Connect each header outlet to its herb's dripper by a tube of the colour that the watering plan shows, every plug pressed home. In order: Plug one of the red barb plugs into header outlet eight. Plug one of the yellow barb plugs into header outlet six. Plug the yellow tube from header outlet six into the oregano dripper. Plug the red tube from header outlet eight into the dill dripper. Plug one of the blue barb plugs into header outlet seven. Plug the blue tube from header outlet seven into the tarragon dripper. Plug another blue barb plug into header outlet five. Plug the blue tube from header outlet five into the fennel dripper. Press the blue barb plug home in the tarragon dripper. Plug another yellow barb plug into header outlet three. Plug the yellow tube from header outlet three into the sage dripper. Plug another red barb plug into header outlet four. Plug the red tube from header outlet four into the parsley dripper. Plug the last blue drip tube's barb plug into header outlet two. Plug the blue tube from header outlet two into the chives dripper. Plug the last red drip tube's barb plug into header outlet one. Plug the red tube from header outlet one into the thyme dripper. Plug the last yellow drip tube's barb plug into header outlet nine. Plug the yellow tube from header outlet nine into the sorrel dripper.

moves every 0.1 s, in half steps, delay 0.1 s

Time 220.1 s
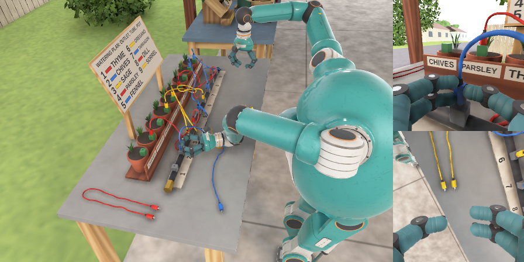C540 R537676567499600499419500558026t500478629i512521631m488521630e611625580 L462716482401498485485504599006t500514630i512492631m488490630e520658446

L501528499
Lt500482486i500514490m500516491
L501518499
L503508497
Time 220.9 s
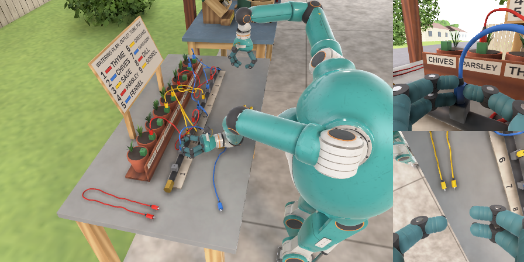C540 R537676568499600499419500558026t500478629i512521631m488521630e611625580 L462717482401499485485505599006t500514630i512492631m488490630e519657446

hold
L500500500500500500500
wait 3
Lt500484489i500512492m500513492
Lt500493496i500505497m500506497
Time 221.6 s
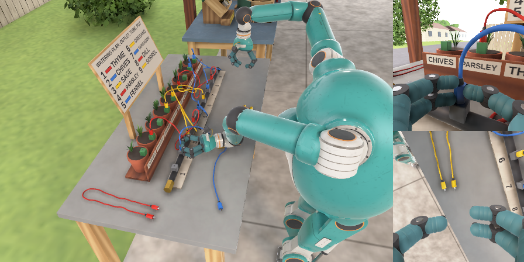C540 R537676567499600499419500558026t500478629i512521631m488521630e612625580 L462717482401499485485505599006t500514630i512492631m488490630e519657446

Lt500501500i500499500m500500501
Lt500502500i500498500m500498500
Lt500503500i500497500m500497500
Lt500504500i500495500m500495500
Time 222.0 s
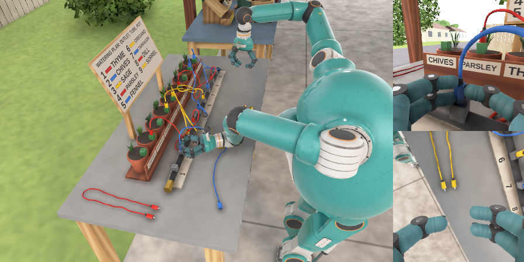C540 R537676568499600499419500558026t500478629i512521631m488521630e612625580 L462716482401499485485505599009t500516630i512491631m488489631e519657447

Lt500509500i500488500m500489500
Lt500506499m500488500
Lt500503499
Li500497500m500498500
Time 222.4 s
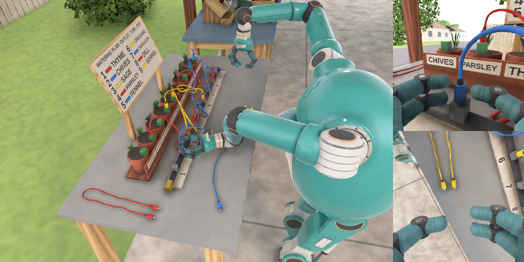C540 R537676567499600499419500558026t500478629i512521631m488521630e611625580 L462717482401499485485505599027t500523630i512480631m488477631e519657446

hold
L511500500500500494500m500502500
L524500502502500487500
L540496504502500473500
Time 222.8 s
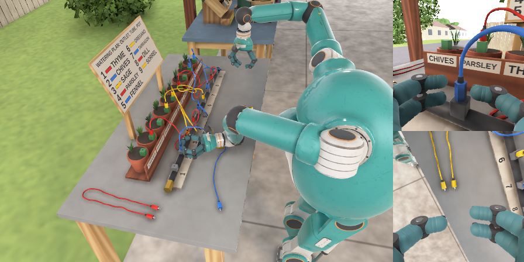C540 R537676567499600499419500558026t500478629i512521631m488521630e611625580 L465717482401503485485505599027t500523629i512479631m488478630e519655446

L551494504502500459500
L555490497496498449500
L557490484486498442500
L550492463466500441500
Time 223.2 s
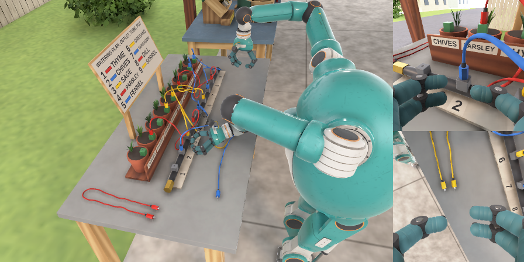C540 R537676568499600499419500558026t500478629i512521631m488521630e612625580 L477716481409538483487514598027t500523629i512479631m488479630e513640442

L541494439446506444500
L534496420433514442500
L530498407432522440500
L528498399439530436500
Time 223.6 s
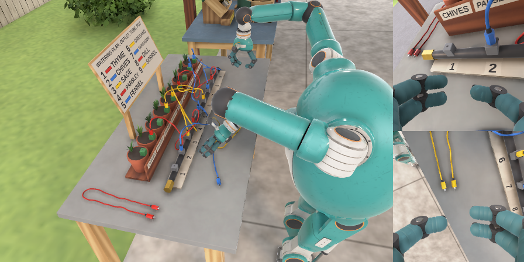C540 R537676568499600499419500558026t500478629i512521631m488521630e611625580 L485715465428562468512556582027t500523629i512479631m488479630e506628432

L525498396449536432500
L525498396463542430500
L524498400479546429500
L521498403495550433500
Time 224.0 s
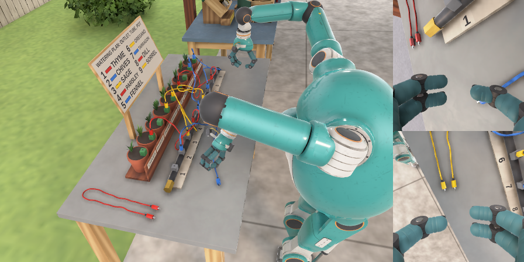C540 R537676568499600499419500558026t500478629i512521631m488521630e612625580 L492715443455583466564556553027t500523629i512479631m488479630e497619408

L519498407509552437500
L518498411518552441500
L518498417525550445500
L514500434524540458500
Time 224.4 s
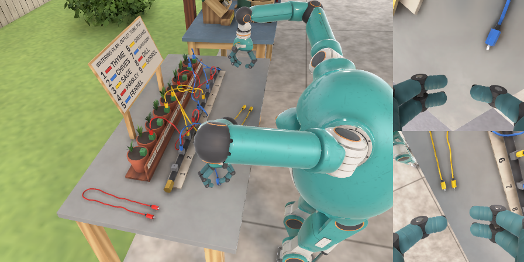C540 R537676567499600499419500558026t500478629i512521631m488521630e612625580 L497715424488599490596514525027t500523629i512479631m488479630e498616368

L508500456519528474500
L503500477510516485500
hold
hold
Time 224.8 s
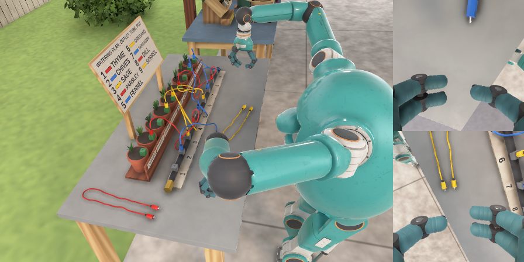C540 R537676568499600499419500558026t500478629i512521631m488521630e612625580 L499715418501600500599499513027t500523629i512479631m488479630e503618354

L501500535499502501500e485494539
L500500572e471496574
L499500603500504500500e466502601
L502500615500506500500
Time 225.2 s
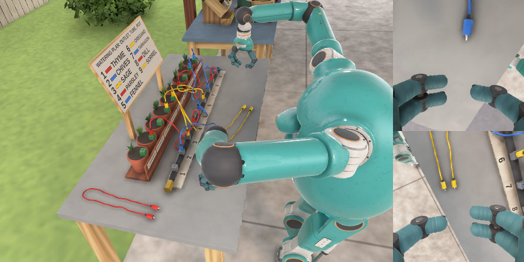C540 R537676567499600499419500558026t500478629i512521631m488521630e611625580 L499715432501600499599499511027t500523629i512479631m488479630e498618368

L502498598501506501500
L503500564501504501500
L501500530
L500500508
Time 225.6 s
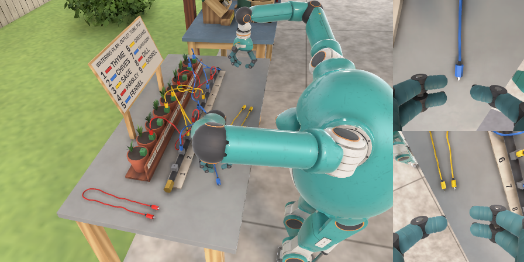C540 R537676568499600499419500558026t500478629i512521631m488521630e611625580 L499715447500600499600500508027t500523629i512479631m488479630e495619382

hold
hold
L500522497
L500546497
L502562496500502500500
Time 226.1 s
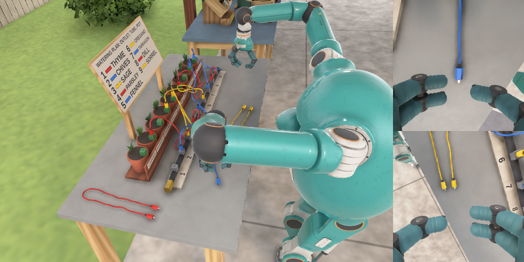C540 R537676568499600499419500558026t500478629i512521631m488521630e611625580 L499718447500600500600500508027t500523629i512479631m488479630e494623383

L500566494
L500558497e494532514
R500500500 L500544500
L500526500
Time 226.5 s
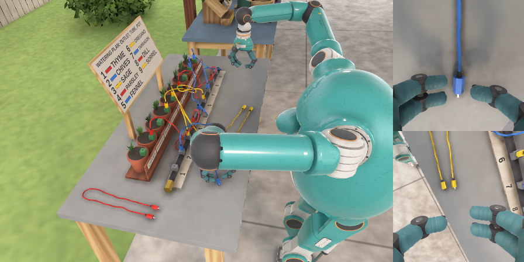C540 R537676567499600499419500558026t500478629i512521631m488521630e611625580 L499731446500600500600500507027t500523629i512479631m488479630e492630386

L501516499
L500506500
hold
Lt500499500
